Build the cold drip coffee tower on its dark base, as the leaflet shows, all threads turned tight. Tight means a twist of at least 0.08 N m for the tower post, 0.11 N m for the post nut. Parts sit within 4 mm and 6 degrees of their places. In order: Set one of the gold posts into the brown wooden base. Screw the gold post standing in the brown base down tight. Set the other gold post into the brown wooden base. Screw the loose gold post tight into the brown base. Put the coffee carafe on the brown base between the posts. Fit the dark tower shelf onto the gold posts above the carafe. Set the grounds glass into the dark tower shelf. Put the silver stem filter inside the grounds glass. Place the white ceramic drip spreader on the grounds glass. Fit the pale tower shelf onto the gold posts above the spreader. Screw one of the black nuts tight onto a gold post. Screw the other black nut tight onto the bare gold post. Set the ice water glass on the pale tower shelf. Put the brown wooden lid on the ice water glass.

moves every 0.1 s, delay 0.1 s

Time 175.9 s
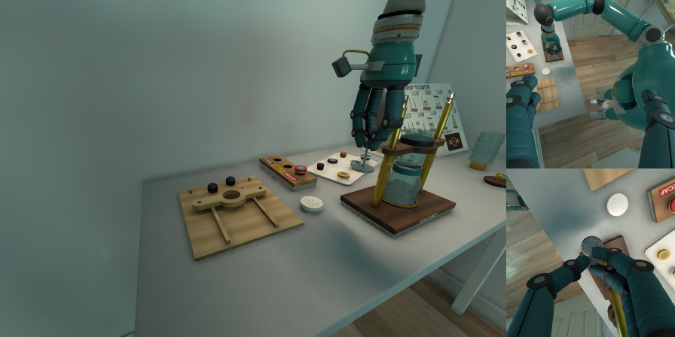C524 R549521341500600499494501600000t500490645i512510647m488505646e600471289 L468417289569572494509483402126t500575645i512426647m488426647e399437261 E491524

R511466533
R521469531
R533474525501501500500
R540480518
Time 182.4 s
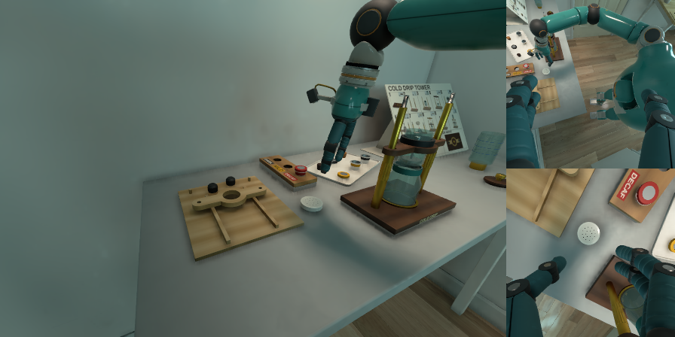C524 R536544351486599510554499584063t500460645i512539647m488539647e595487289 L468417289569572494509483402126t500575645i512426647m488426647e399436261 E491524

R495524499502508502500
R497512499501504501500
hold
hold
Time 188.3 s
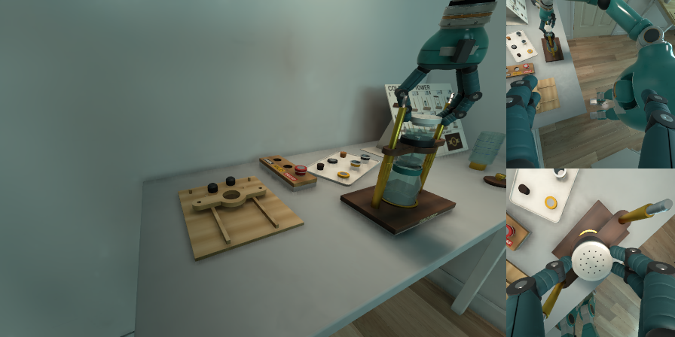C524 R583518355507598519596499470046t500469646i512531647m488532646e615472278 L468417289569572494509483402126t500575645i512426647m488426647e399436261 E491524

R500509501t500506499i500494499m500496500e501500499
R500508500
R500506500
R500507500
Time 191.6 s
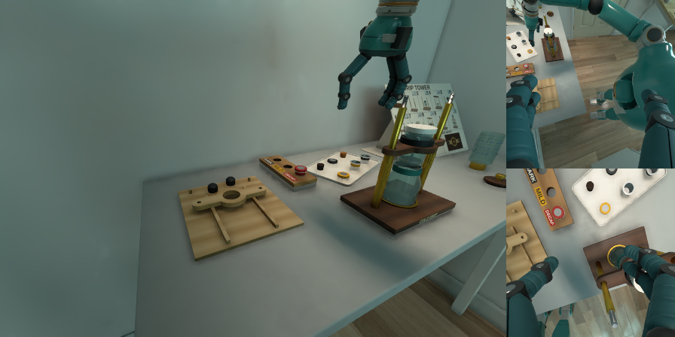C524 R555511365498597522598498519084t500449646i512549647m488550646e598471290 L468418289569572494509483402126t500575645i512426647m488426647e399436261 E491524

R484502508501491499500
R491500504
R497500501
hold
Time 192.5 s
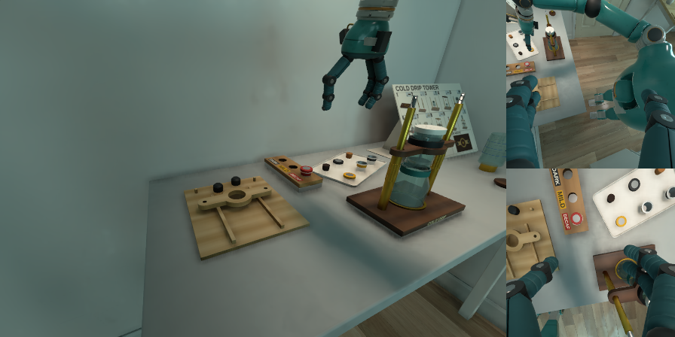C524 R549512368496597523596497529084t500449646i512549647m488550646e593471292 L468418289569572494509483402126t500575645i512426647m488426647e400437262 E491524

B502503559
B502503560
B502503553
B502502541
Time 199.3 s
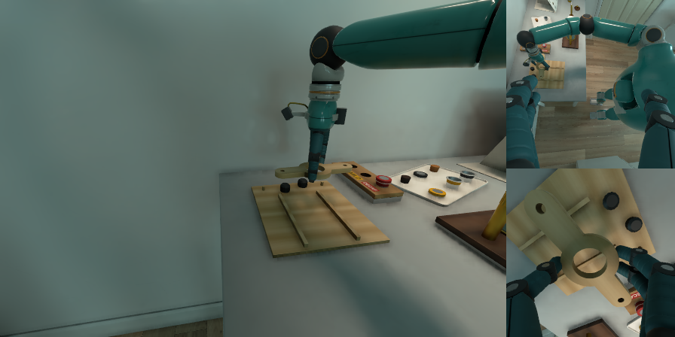C524 R534541357498600500529500596064t500458645i512538647m488539647e580482296 L468418289569572494509483402126t500575645i512426647m488426647e399437261 E491524

R522454510500488502500
R519458510500489502500
R515467508500492502500
R511477505500495501500
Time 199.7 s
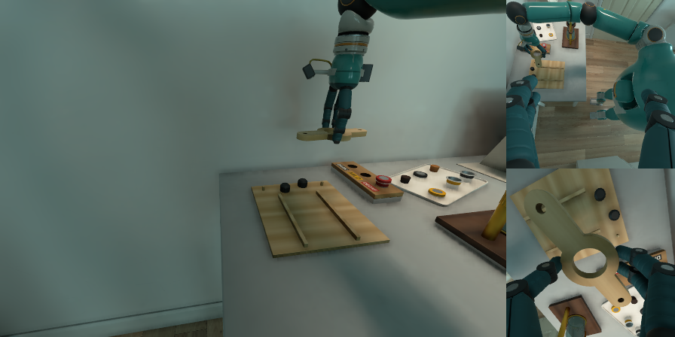C524 R543522362495600500512501599064t500458645i512538647m488539647e582473296 L468418289569572494509483402126t500575645i512426647m488426647e399437261 E491524

R506489502500497500500
R502496501
hold
hold
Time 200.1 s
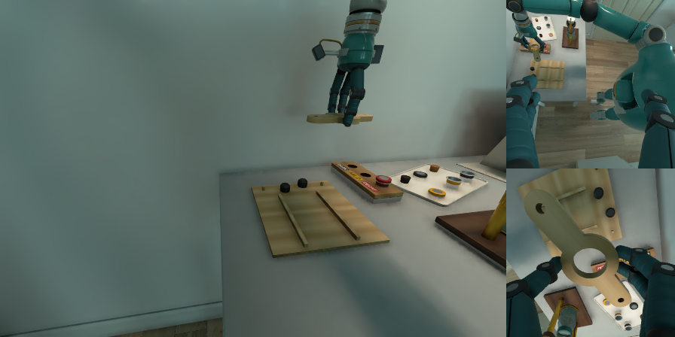C524 R545518363494600500508501600064t500458645i512538647m488539647e582471296 L468418289569572494509483402126t500575645i512426647m488426647e399437261 E491524

B500500499
B500501490
B501502474
B501503458
B502504445
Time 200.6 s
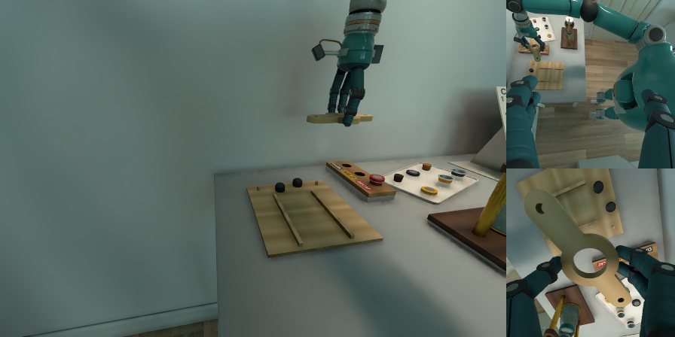C524 R545518363494600500508500600064t500458645i512538647m488539647e584471295 L468418289569572494509483402126t500575645i512426647m488426647e400437263 E491524

B502505438
B502505437
B502505442
B502504453
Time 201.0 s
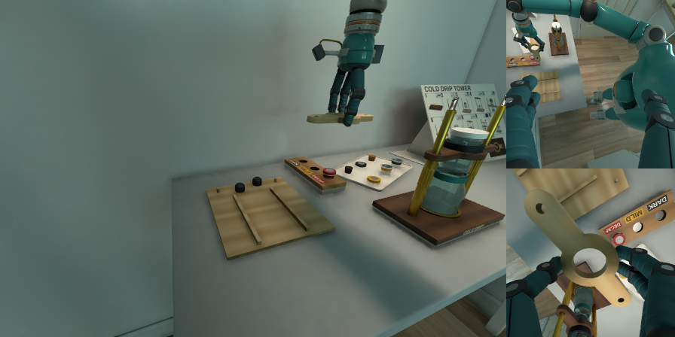C524 R545518363494600500508501600064t500458645i512538647m488539647e582471296 L468418289569572494509483402126t500575645i512426647m488426647e399437261 E491524

B501502468
B500501486
hold
hold
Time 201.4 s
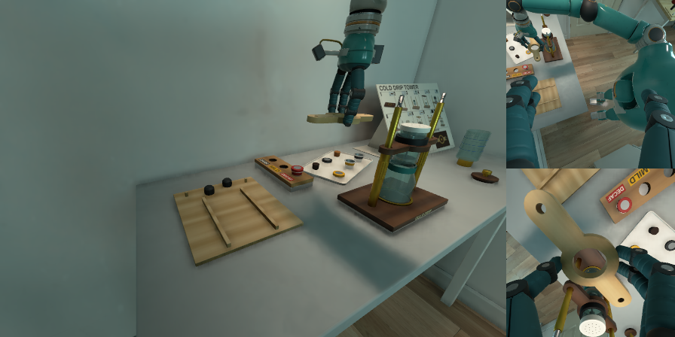C524 R545518363494600500508501600064t500458645i512538647m488539647e582471296 L468418289569572494509483402126t500575645i512426647m488426647e399437260 E491524

hold
hold
hold
hold
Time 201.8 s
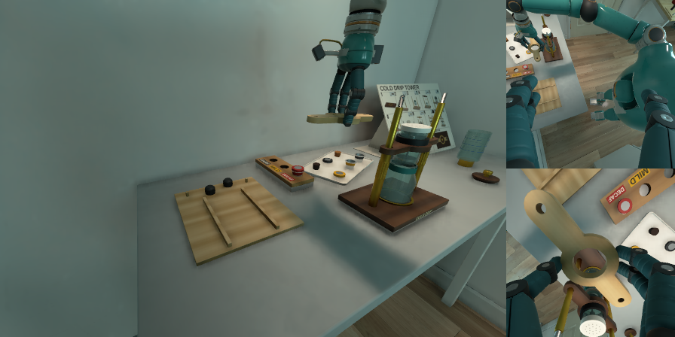C524 R545518363494600500508501600064t500458645i512538647m488539647e582471296 L468418289569572494509483402126t500575645i512426647m488426647e399437261 E491524

hold
R508492500
R518484501500500499500
R528476502
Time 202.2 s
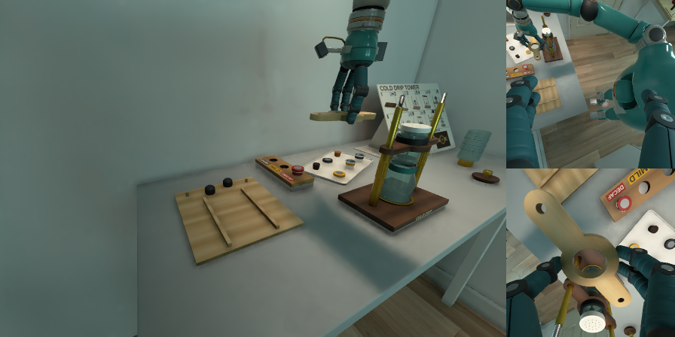C524 R549515363495600500508500600064t500458645i512538647m488539647e584469296 L468418289569572494509483402126t500575645i512426647m488426647e399437261 E491524

R534470502499500499500
R537467501499501498500
R539468498
R541473490500500497500
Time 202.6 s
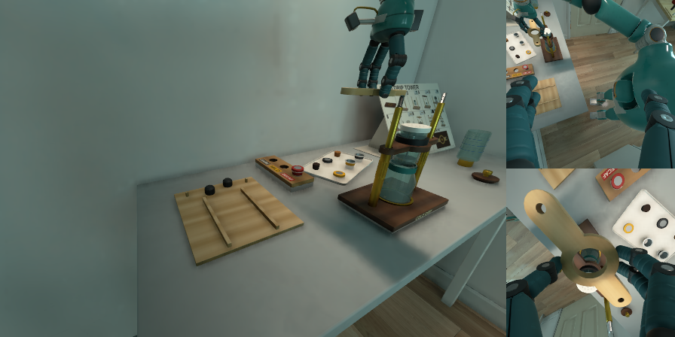C524 R565501363497600499509501600064t500458645i512538647m488539647e588462294 L468418289569572494509483402126t500575645i512426647m488426647e399437261 E491524

R541478483500499497500
R537488479499499497500e533492482
R530497479499500497500e532492481
R518508486e522498486
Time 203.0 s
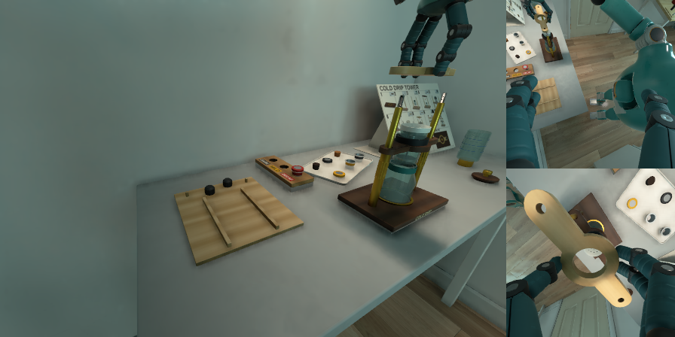C524 R581495355502600499509501600064t500458645i512538647m488539647e602458287 L468418289569572494509483402126t500575645i512426647m488426647e399437261 E491524

R507514494
R501509499
R500504500
hold
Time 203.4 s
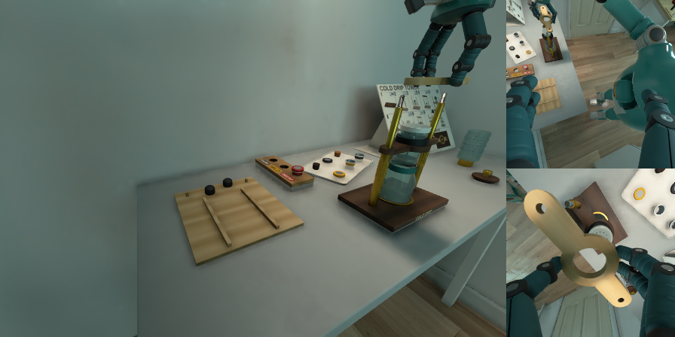C524 R583500354502600498509501600064t500458645i512538647m488539647e605459285 L468418289569572494509483402126t500575645i512426647m488426647e399437261 E491524

hold
R499503501501500501500
R497505502503499501500
R498504501502500501500
R499501500
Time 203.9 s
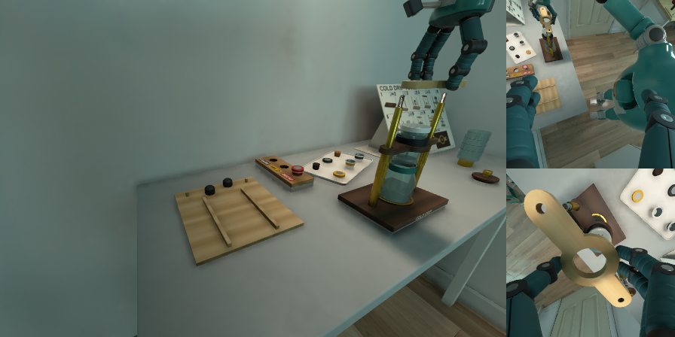C524 R582501354501600501508499600064t500458645i512538647m488539647e606460285 L468418289569572494509483402126t500575645i512426647m488426647e399437261 E491524

hold
hold
R500502504
R501504508
R501505510
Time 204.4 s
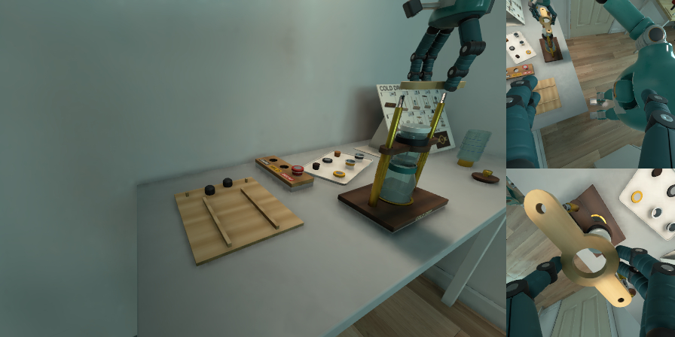C524 R582502355500600501509499600064t500458645i512538647m488539647e605461286 L468418289569572494509483402126t500575645i512426647m488426647e399437261 E491524

R501504509
R500502505
hold
hold
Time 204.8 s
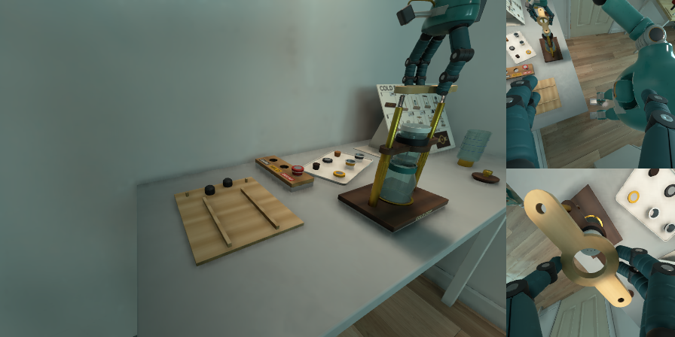C524 R582503358501600501509499600064t500458645i512538647m488539647e603461287 L468418289569572494509483402126t500575645i512426647m488426647e399437261 E491524

hold
R501502501
R501504502
R500505501
R500505500
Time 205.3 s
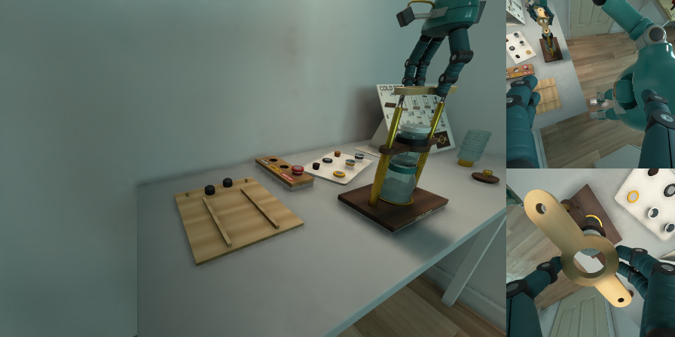C524 R582504359500600501509499600064t500458645i512538647m488539647e602462287 L468418289569572494509483402126t500575645i512426647m488426647e399437261 E491524

R500504500
hold
R500500500
hold
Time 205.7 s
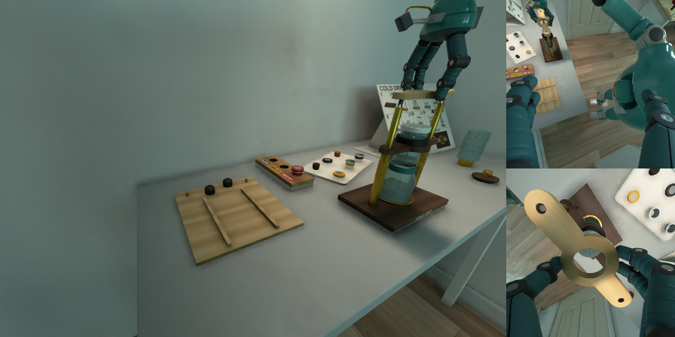C524 R582505359500600501509499600064t500458645i512538647m488539647e603462287 L468418289569572494509483402126t500575645i512426647m488426647e399437261 E491524

R500500499499500501500
R500502499
R500504499
R500506499
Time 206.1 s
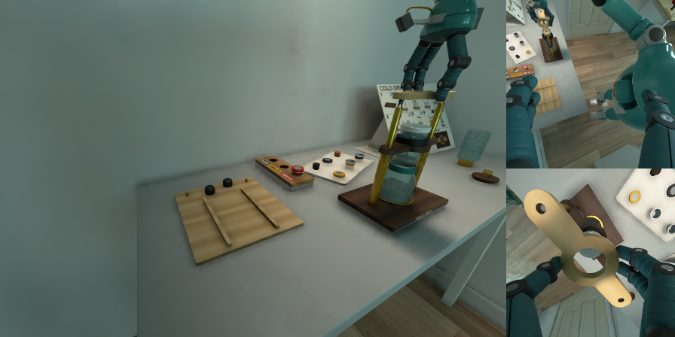C524 R582506358500600500509500600064t500458645i512538647m488539647e603462287 L468418289569572494509483402126t500575645i512426647m488426647e399437261 E491524

R500506500500501500500
R500507500
R500506500
R500504500
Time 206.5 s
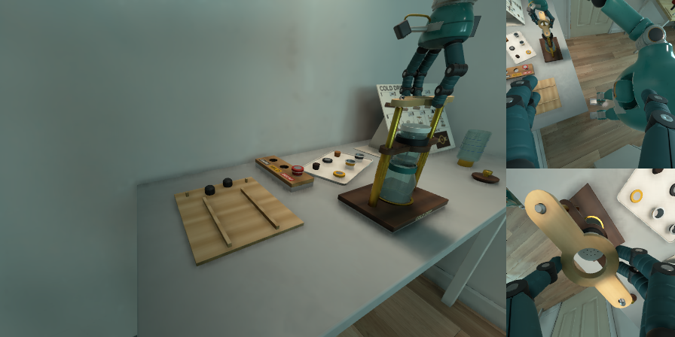C524 R582509358500600500509500600064t500458645i512538647m488539647e603464287 L468418289569572494509483402126t500575645i512426647m488426647e399437261 E491524

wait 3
Rt500510499i500492499m500492499
Rt500500501i500500501m500500501
Rt500499500i500502500m500501500
Rt500498500i500503500m500503500
Rt500497500i500503500m500503500
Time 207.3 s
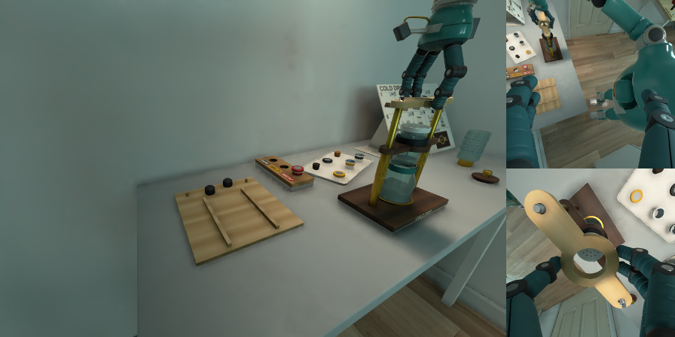C524 R582510358500600500510500600068t500455646i512540647m488540647e603464287 L468418289569572494509483402126t500575645i512426647m488426647e399437261 E491524

Rt500493500i500509500m500509500
Rm500507500
Rt500497500
hold
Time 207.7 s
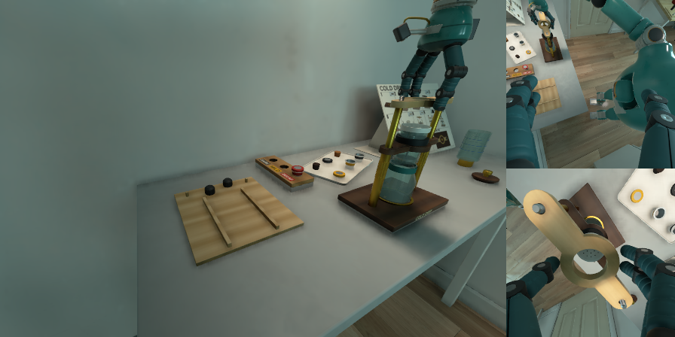C524 R582510358500600500509500600082t500449646i512548647m488548647e603464287 L468418289569572494509483402126t500575645i512426647m488426647e399437261 E491524

hold
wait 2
R500491500
R500481500
R500474500
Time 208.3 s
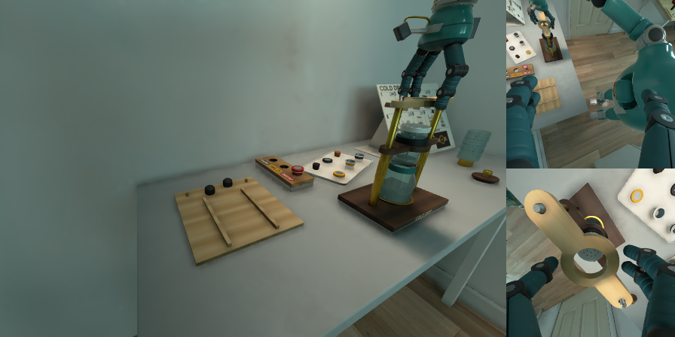C524 R582507358500600500509500600083t500449646i512549647m488548647e603463287 L468418289569572494509483402126t500575645i512426647m488426647e399437261 E491524

R499473501500500501500t500506500i500497500m500496500
R496473504500500504500t500514500i500489500m500489500
R494475506501500506500m500489500
R493481507501500507500i500489500m500488500
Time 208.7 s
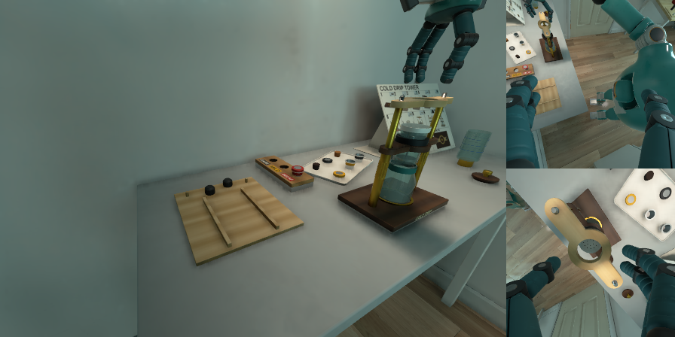C524 R581495359496600500509500600067t500458646i512543647m488542647e599457289 L468418289569572494509483402126t500575645i512426647m488426647e399437261 E491524

R494488506500500506500t500510500i500488500m500488500
R496495504500500503500t500503500i500496500m500498500
Rt500510498i500493498m500494498
Rt500504500i500496500m500496500
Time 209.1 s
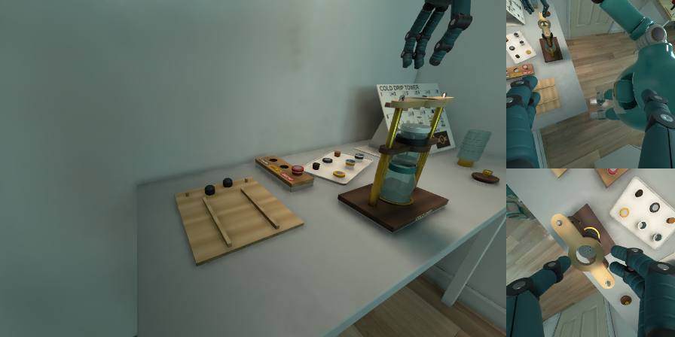C524 R579491361489599501509500600049t500467646i512533647m488532647e596456290 L468418289569572494509483402126t500575645i512426647m488426647e399437261 E491524

Rt500508498i500493499m500493499
Rt500519494i500484496m500484496
Rt500504500i500497500m500497500 B500500501
Rt500494502i500503501m500503501 B500501508
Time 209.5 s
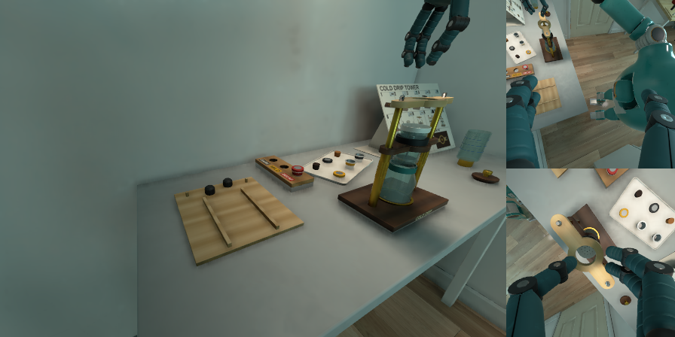C524 R579491362489599501509500600022t500482642i512521644m488521644e596456290 L468418289569572494509483402126t500575645i512426647m488426647e399437260 E491524

B501503520
Rm500504501 B501505534
R498499500500500500500 B502506547
B502508557
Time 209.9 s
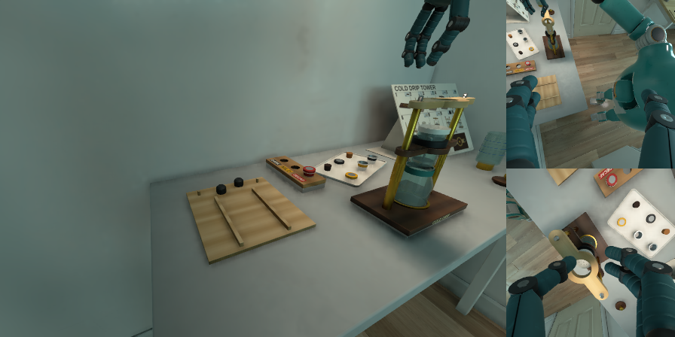C524 R579491362489599501509500600037t500472645i512526646m488526646e594456292 L468418289569572494509483402126t500575645i512426647m488426647e397437258 E491524

R500500500 B502509566
B502510571
B503510573
B503510572
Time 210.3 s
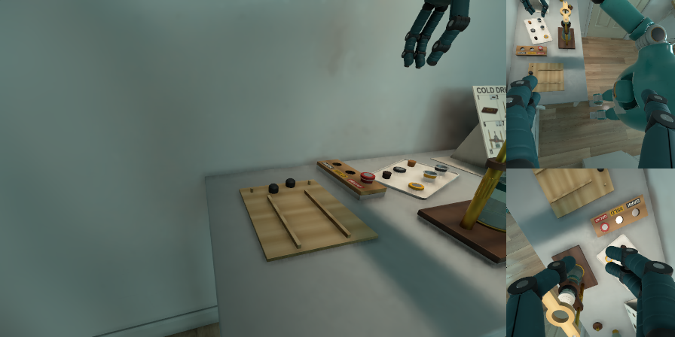C524 R579491361489599501509500600038t500472645i512527646m488527646e593456293 L468418289569572494509483402126t500575645i512426647m488426647e396437258 E491524

B502509568
B502509562
B501508553
B501506542
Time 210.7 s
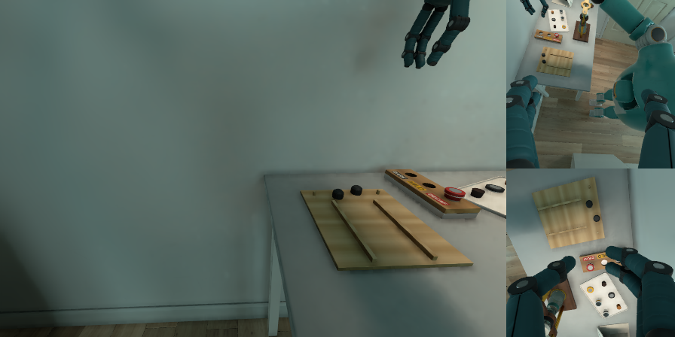C524 R579491361489599501509500600038t500472645i512527646m488527646e594456292 L468418289569572494509483402126t500575645i512426647m488426647e397437259 E491524

B501503529
B501501515
hold
hold
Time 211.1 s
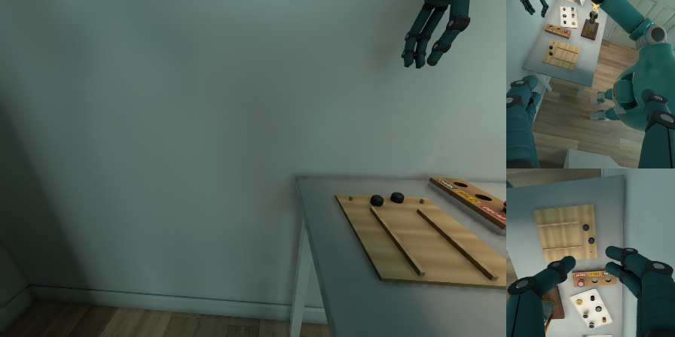C524 R579491361489599501510500600038t500472645i512527646m488527646e596456290 L468418289569572494509483402126t500575645i512426647m488426647e399437261 E491524

hold
hold
hold
hold
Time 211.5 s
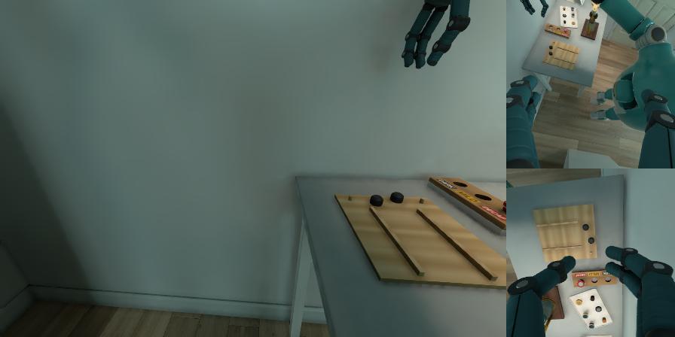C524 R579491361489599501509500600038t500472645i512527646m488527646e596456290 L468418289569572494509483402126t500575645i512426647m488426647e399437261 E491524

R500502500
R500510499
R499521499500499499500
R499533499500498498500
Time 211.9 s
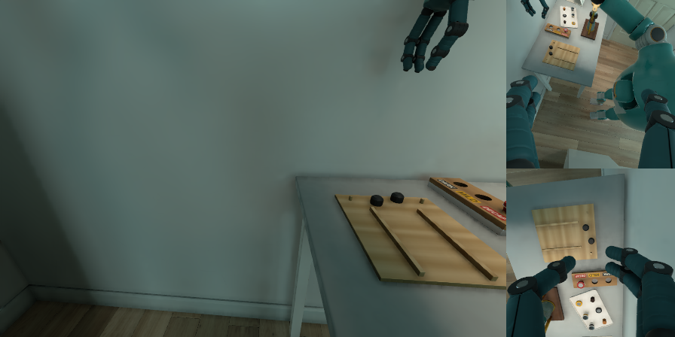C524 R579495361489599501509500600038t500472645i512527646m488527646e598459290 L468418289569572494509483402126t500575645i512426647m488426647e399437261 E491524

R499541499500498498500
R499546499500498498500
R498548498500498498500
R496549497500498498500
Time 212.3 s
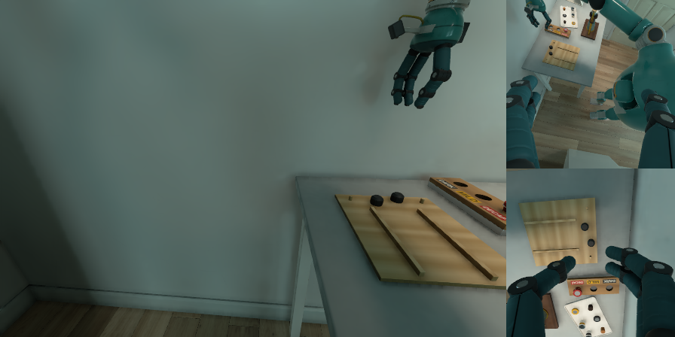C524 R578515361493600500506500600038t500472645i512527646m488527646e601469288 L468418289569572494509483402126t500575645i512426647m488426647e399437261 E491524

R495548496500497498500
R494548495500497498500e502519497
R492548494500497497500e501518498
R490545493500497497500
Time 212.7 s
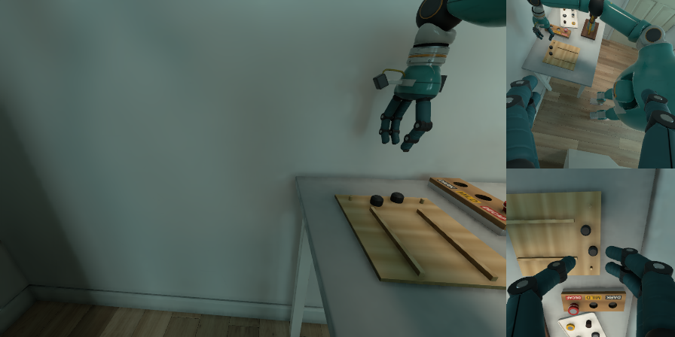C524 R575536358496600500501500600038t500472645i512527646m488527646e602478287 L468418289569572494509483402126t500575645i512426647m488426647e399437260 E491524

R490542493500496497500
R492530495
R493521495500498498500
R497511498
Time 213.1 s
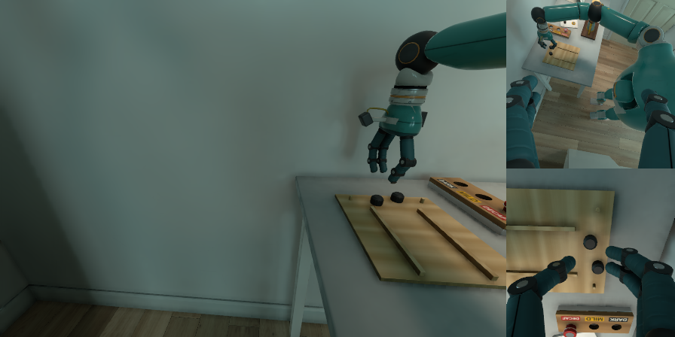C524 R572550356500600500497500600038t500472645i512527646m488527646e601484287 L468417289569572494509483402126t500575645i512426647m488426647e399436261 E491524

R499504499
R500500500
hold
R500501500
R500510500
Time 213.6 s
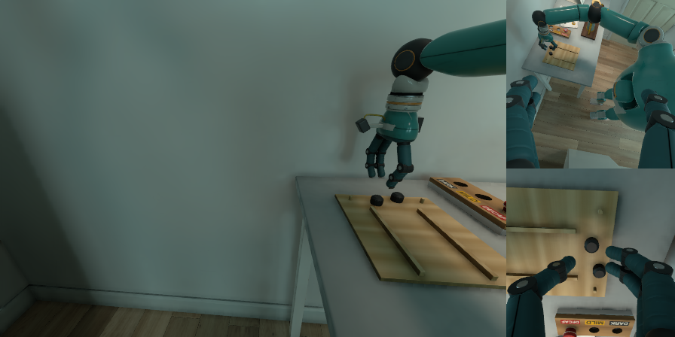C524 R571551356500600500497500600038t500472645i512527646m488527646e601485287 L468418289569572494509483402126t500575645i512426647m488426647e399437261 E491524

R500519500
R500523500
R500523500
R500521499
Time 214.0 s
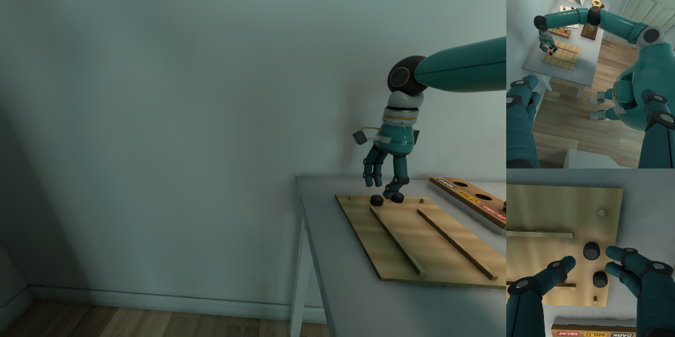C524 R571559356500600500497500600038t500472645i512527646m488527646e600488287 L468418289569572494509483402126t500575645i512426647m488426647e399437261 E491524

R500517499
R500510500
R500504500
hold
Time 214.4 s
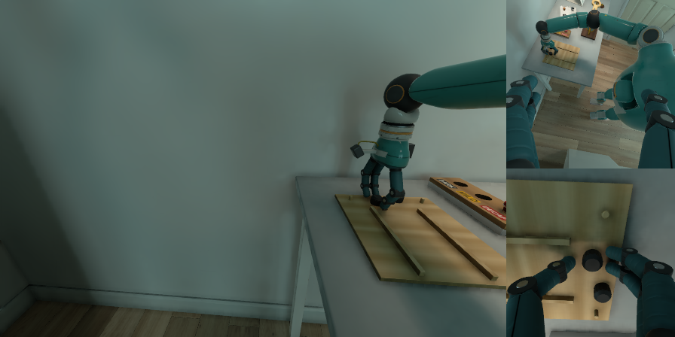C524 R571565356500600500497500600038t500472645i512527646m488527646e598492287 L468418289569572494509483402126t500575645i512426647m488426647e399437261 E491524

hold
R500500500500500501500
Rt500503500i500497500m500496500
R501500501t500511500i500489500m500489500
Rt500503500i500498500m500498500
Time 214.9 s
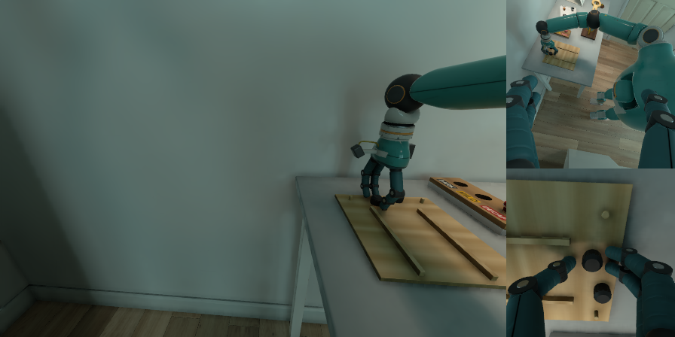C524 R571565356499600500497500600030t500476645i512523646m488523647e598492287 L468418289569572494509483402126t500575645i512426647m488426647e399437261 E491524

Rt500513496i500490497m500490497
Rt500504500i500496500m500495500
Ri500497501m500497501
Rt500504499i500497500m500496499
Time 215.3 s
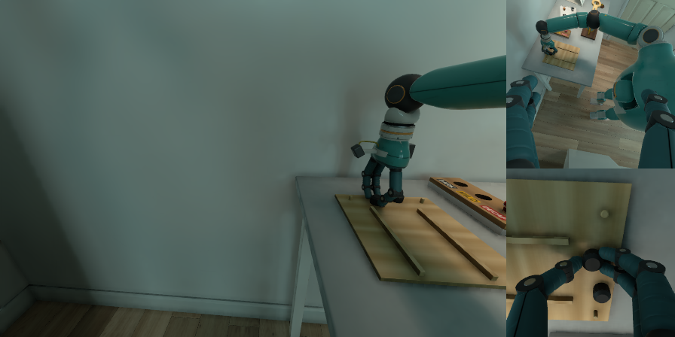C524 R571565356499600500497500600020t500481645i512518646m488518647e598492287 L468418289569572494509483402126t500575645i512426647m488426647e399437261 E491524

Rt500517492i500488495m500487494
R500501500t500526486i500481491m500480491
Rt500523488i500483492m500482492
Rt500525487i500481492m500480491
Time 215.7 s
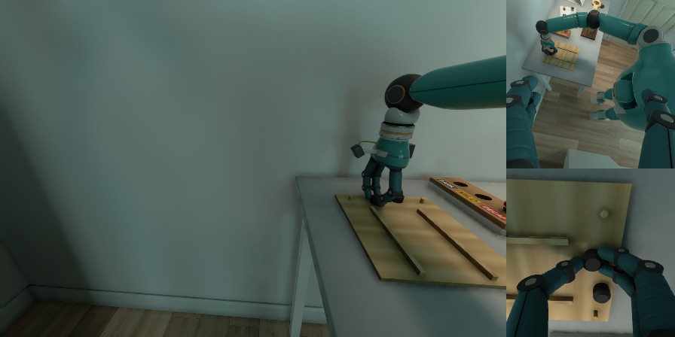C524 R571565356499600500497500600016t500484643i512516645m488517646e598492287 L468418289569572494509483402126t500575645i512426647m488426647e399437261 E491524

Rt500526487i500479492m500478491
Rt500527486i500479491m500477490
R500499500t500526486
R500491500
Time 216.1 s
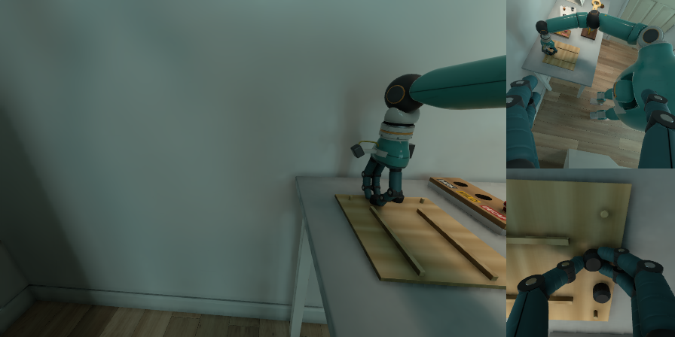C524 R571565356499600500497500600015t500485643i512517646m488517646e598492287 L468418289569572494509483402126t500575645i512426647m488426647e399437261 E491524

R500481500t500525487m500478491
R499474499501499499500
R496471498500496498500e507483500
R493465496500492497500e506479501
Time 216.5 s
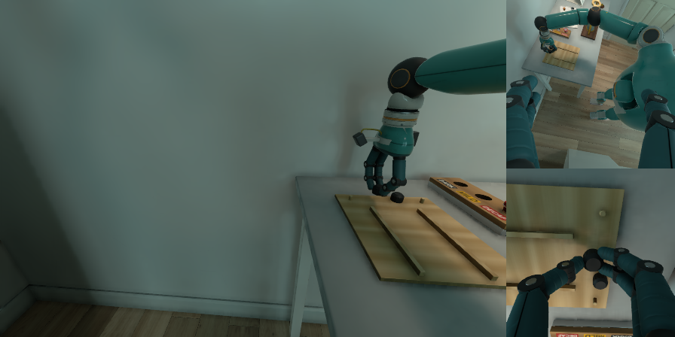C524 R571555355501600501494500600015t500485643i512517646m488517646e601487287 L468417289569572494509483402126t500575645i512426647m488426647e399437261 E491524

R490459495501488496500t500524488i500480491m500479491
R489455494501486495500
R488455493500486495500
R488456493500486495500
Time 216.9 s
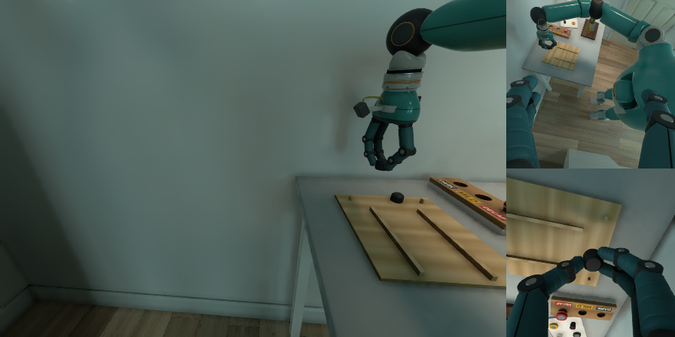C524 R566537352508600503475499597016t500484643i512517645m488517646e603477287 L468418289569572494509483402126t500575645i512426647m488426647e399437261 E491524

R490460493501487495500
R492469495501490496500
R494478497500493498500
R497489498
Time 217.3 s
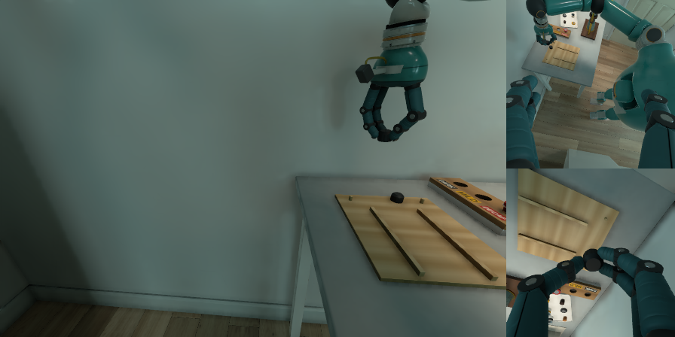C524 R563522350513599506460499592016t500484643i512517645m488517646e602471288 L468418289569572494509483402126t500575645i512426647m488426647e399437261 E491524

hold
hold
hold
Rt500523489i500480492 B499500496
B498500486
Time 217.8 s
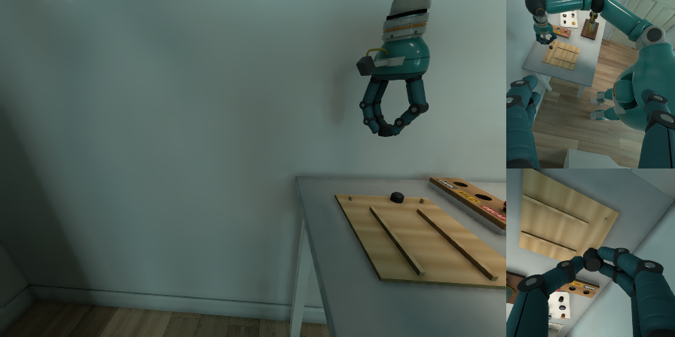C524 R563522350513599506459500591016t500484643i512517646m488517646e603471287 L468418289569572494509483402126t500575645i512426647m488426647e399437261 E491524

B496501472
B495502458
B493502446
B491502437
